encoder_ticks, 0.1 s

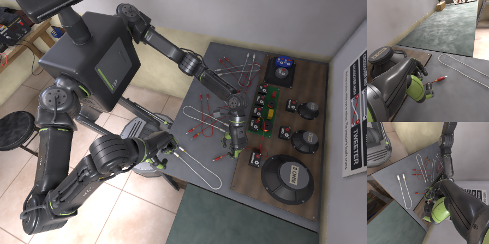R joints 66 64 -37 118 100 -87 -57, 422 -246 266, 47 -11 -87, -13 97 -19, 10, tips 17 29 106, 18 65 107, 6 44 74, -10 40 66, -21 39 60. L joints 58 0 -44 50 67 -63 -11, 582 -87 44, -26 -30 -92, -70 71 -4, 11, tips 17 -28 106, 17 -65 108, 6 -44 74, -10 -40 66, -21 -39 59. Torso joints 355. Base. Camera 567 -364 807, -24 40 -88, 93 36 -9
2796,2779,1629,3393,3187,1059,1399,10,17,29,106,18,65,107,6,44,74,-10,40,66,-21,39,60,2703,2048,1543,2619,2809,1331,1923,11,17,-28,106,17,-65,108,6,-44,74,-10,-40,66,-21,-39,59,355,0,0,2048

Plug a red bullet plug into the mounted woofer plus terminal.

2795,2779,1629,3393,3187,1060,1398,11,17,29,106,18,66,107,6,44,74,-10,40,66,-21,39,60,2675,2032,1517,2627,2792,1372,1944,11,17,-28,106,17,-66,108,6,-44,74,-10,-40,66,-21,-39,59,356,0,0,2048
